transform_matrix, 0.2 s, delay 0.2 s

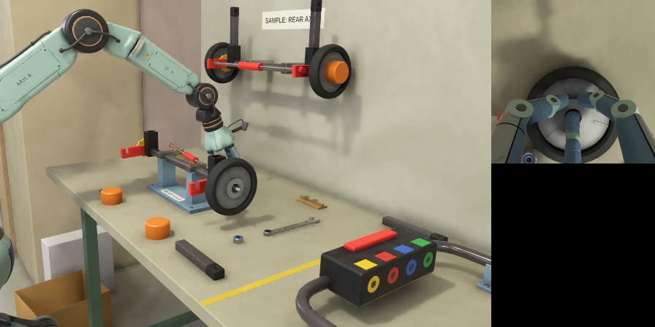R 644 -109 48, 36 -10 -93, -67 -72 -19, 17, tips 0 -15 147, 13 7 147, -17 9 149. Base. Camera -119 -1192 422, 58 77 -25, 80 -60 2
matrix: 0.645 -0.673 0.363 0.644 -0.690 -0.716 -0.101 -0.109 0.328 -0.185 -0.926 0.048; gripper: 0.017; thumb: 0.000 -0.015 0.147; index: 0.013 0.007 0.147; middle: -0.017 0.009 0.149
base: 0.000 0.000 0.000

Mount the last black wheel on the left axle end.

matrix: 0.644 -0.673 0.363 0.620 -0.691 -0.716 -0.101 -0.108 0.328 -0.185 -0.926 0.058; gripper: 0.015; thumb: 0.000 -0.015 0.146; index: 0.013 0.007 0.146; middle: -0.013 0.008 0.147
